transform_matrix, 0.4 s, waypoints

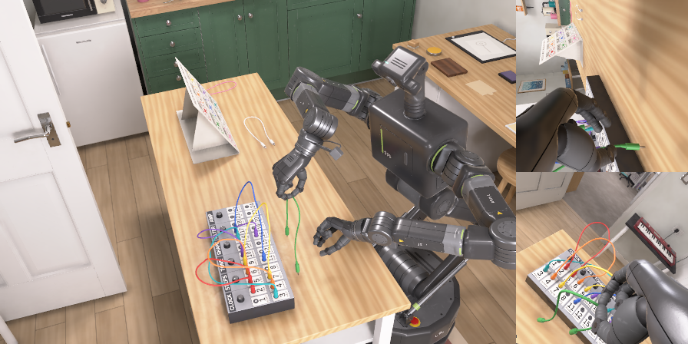R 569 80 287, 0 1 -100, 100 -2 0, 0, tips 18 40 107, 19 52 108, 6 45 62, -10 43 56, -22 42 51. L 501 134 94, 71 -21 -67, 28 96 0, 24, tips 15 -27 124, 24 -66 125, 6 -66 125, -10 -41 66, -21 -39 59. Base. Camera 1099 955 1213, -35 -70 -63, -87 49 -6
right matrix: 0.018 1.000 -0.001 0.569 1.000 -0.018 0.006 0.080 0.006 -0.001 -1.000 0.287; gripper: 0.000; thumb: 0.018 0.040 0.107; index: 0.019 0.052 0.108; middle: 0.006 0.045 0.062; ring: -0.010 0.043 0.056; little: -0.022 0.042 0.051
left matrix: -0.645 0.276 0.712 0.501 0.184 0.961 -0.206 0.134 -0.741 -0.002 -0.671 0.094; gripper: 0.024; thumb: 0.015 -0.027 0.124; index: 0.024 -0.066 0.125; middle: 0.006 -0.066 0.125; ring: -0.010 -0.041 0.066; little: -0.021 -0.039 0.059
base: 0.000 0.000 0.000

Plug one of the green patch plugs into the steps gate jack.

right thumb: 0.021 0.061 0.092; index: 0.024 0.032 0.093; middle: 0.006 0.045 0.063; ring: -0.010 0.044 0.056
left matrix: -0.646 0.276 0.712 0.502 0.184 0.961 -0.206 0.134 -0.741 -0.002 -0.671 0.094; gripper: 0.025; middle: 0.006 -0.067 0.126
